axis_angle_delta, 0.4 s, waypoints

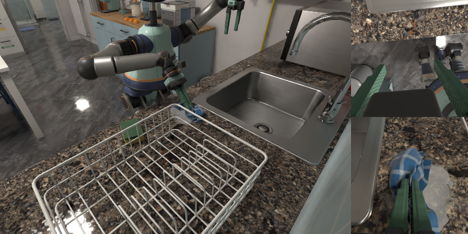R 523 -225 932, 74 -5 -67, -8 -100 -1, 3. L 372 251 1118, -1 0 -100, 0 -100 0, 80. Camera 957 -718 1380, -58 55 -61, 69 72 -1

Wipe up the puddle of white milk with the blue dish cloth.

right position: -6.6 -2.1 -0.1; rotation: 0.10 0.71 0.70 0.4; gripper: 0.6
left position: 0.0 -0.1 0.0; rotation: 0.11 -0.99 0.08 0.8
